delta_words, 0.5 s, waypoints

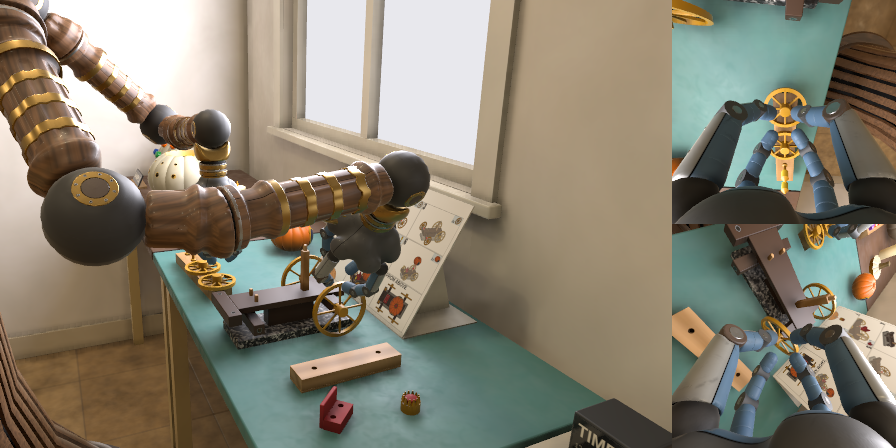R 20 386 966, -29 76 58, 75 -20 63, 33, tips 0 -26 178, 27 -1 179, -1 26 179, -26 -2 178. L -257 442 1208, 2 100 -2, -24 -1 -97, 36, tips 0 27 178, 28 0 179, -2 -28 179, -28 2 178. Base. Camera 546, 1 29 96, 100 -3 0

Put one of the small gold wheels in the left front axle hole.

R left 35 up 42 away 19 tipaway 14 ccw 33 tipright 25 close 2t500500500i498501500m501498500r502501500 L left 5 down 13 tipaway 1 tipleft 1 close 3t500499500i499500500m502502500r502498500 B500500500
